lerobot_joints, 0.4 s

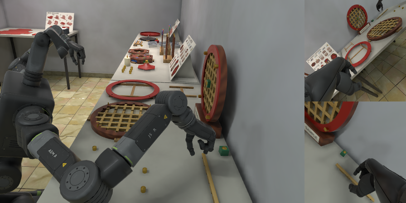R joints 105 75 -56 95 68 -84 33, 587 -487 87, 5 -1 -100, 95 -31 5, 17, tips 15 25 125, 15 69 126, 7 44 74, -10 40 66, -21 39 60. L joints 126 100 -64 99 122 -91 -30, 399 474 154, 13 -11 -99, -76 63 -17, 15, tips 15 -26 124, 15 -69 125, 6 -43 74, -10 -40 66, -22 -39 59. Torso joints 70. Base. Camera 152 -955 547, 43 80 -42, 89 -46 4
{"right_j1.pos": 105.2, "right_j2.pos": 75.4, "right_j3.pos": -56.2, "right_j4.pos": 94.7, "right_j5.pos": 68.1, "right_j6.pos": -84.5, "right_j7.pos": 32.8, "right_grip.pos": 18, "right_thumb_x.pos": 14.9, "right_thumb_y.pos": 24.7, "right_thumb_z.pos": 124.6, "right_index_x.pos": 15.3, "right_index_y.pos": 69.3, "right_index_z.pos": 125.8, "right_middle_x.pos": 6.6, "right_middle_y.pos": 43.8, "right_middle_z.pos": 74.2, "right_ring_x.pos": -9.6, "right_ring_y.pos": 40.1, "right_ring_z.pos": 65.7, "right_little_x.pos": -21.0, "right_little_y.pos": 39.1, "right_little_z.pos": 59.6, "left_j1.pos": 125.7, "left_j2.pos": 100.4, "left_j3.pos": -64.1, "left_j4.pos": 98.8, "left_j5.pos": 122.2, "left_j6.pos": -90.7, "left_j7.pos": -29.8, "left_grip.pos": 16, "left_thumb_x.pos": 15.3, "left_thumb_y.pos": -25.6, "left_thumb_z.pos": 124.5, "left_index_x.pos": 15.1, "left_index_y.pos": -68.7, "left_index_z.pos": 125.3, "left_middle_x.pos": 6.0, "left_middle_y.pos": -43.2, "left_middle_z.pos": 74.3, "left_ring_x.pos": -10.1, "left_ring_y.pos": -40.4, "left_ring_z.pos": 65.9, "left_little_x.pos": -21.7, "left_little_y.pos": -38.9, "left_little_z.pos": 59.5, "t1.pos": 70.0, "forward.pos": 0.0, "left.pos": 0.0, "turn_left.pos": 0.0}

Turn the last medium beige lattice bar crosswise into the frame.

{"right_j1.pos": 103.0, "right_j2.pos": 76.1, "right_j3.pos": -60.6, "right_j4.pos": 88.6, "right_j5.pos": 62.3, "right_j6.pos": -79.2, "right_j7.pos": 37.8, "right_grip.pos": 18, "right_thumb_x.pos": 15.6, "right_thumb_y.pos": 23.9, "right_thumb_z.pos": 124.7, "right_index_x.pos": 15.2, "right_index_y.pos": 68.3, "right_index_z.pos": 125.8, "right_middle_x.pos": 6.6, "right_middle_y.pos": 43.9, "right_middle_z.pos": 74.4, "right_ring_x.pos": -9.7, "right_ring_y.pos": 40.0, "right_ring_z.pos": 65.4, "right_little_x.pos": -20.7, "right_little_y.pos": 39.2, "right_little_z.pos": 59.6, "left_j1.pos": 125.8, "left_j2.pos": 100.4, "left_j3.pos": -63.9, "left_j4.pos": 98.8, "left_j5.pos": 122.2, "left_j6.pos": -90.9, "left_j7.pos": -29.7, "left_grip.pos": 16, "left_thumb_x.pos": 15.3, "left_thumb_y.pos": -25.3, "left_thumb_z.pos": 124.5, "left_index_x.pos": 14.9, "left_index_y.pos": -68.3, "left_index_z.pos": 125.2, "left_middle_x.pos": 6.0, "left_middle_y.pos": -43.4, "left_middle_z.pos": 74.7, "left_ring_x.pos": -10.1, "left_ring_y.pos": -40.4, "left_ring_z.pos": 65.8, "left_little_x.pos": -21.0, "left_little_y.pos": -39.1, "left_little_z.pos": 58.6, "t1.pos": 69.6, "forward.pos": 0.1, "left.pos": 0.1, "turn_left.pos": 0.0}
